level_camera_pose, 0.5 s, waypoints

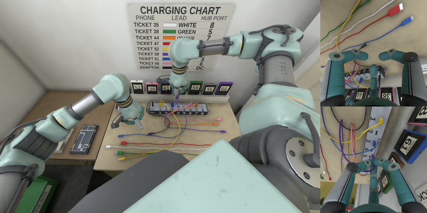R 90 449 462, 7 99 10, 28 -12 95, 1, tips 0 -7 147, 7 4 147, -8 5 147. L -104 506 317, 19 98 0, -98 19 -2, 28, tips 0 22 132, 20 -11 132, -20 -10 132. Base. Head -33 50. Camera 598, 0 77 64, 100 0 0
R522612365507599510528488595001t500500500i500500500m500500500 L474626329519598500402519498028t500500500i500500500m500500500 B500500500 E500500

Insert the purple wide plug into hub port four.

R526624367514599506541489590003t500513493i483490488m516490489 L480628326500600500400500497028m500501500
